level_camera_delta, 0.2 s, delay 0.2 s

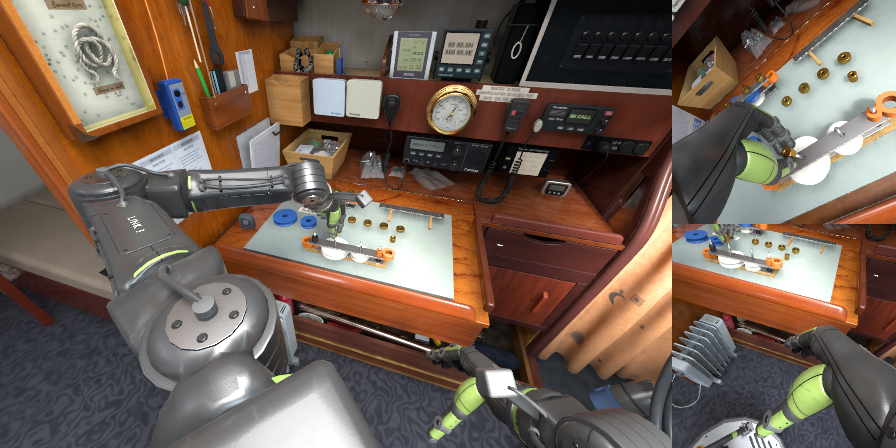R 155 466 165, -51 86 5, 29 12 95, 96, tips 15 -12 123, 21 106 124, 4 106 125, -13 107 122, -28 104 102. L -3 445 528, 0 100 0, -30 0 -95, 7, tips 15 -37 124, 24 -59 125, 6 -58 125, -10 -43 56, -22 -42 51. Base. Head 59 38. Camera 530, 0 62 78, 100 0 0

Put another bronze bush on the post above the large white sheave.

R500500500500500500500 L501504500500500500493t499491497i499505498m500504498r500500500l501500501 B500500500
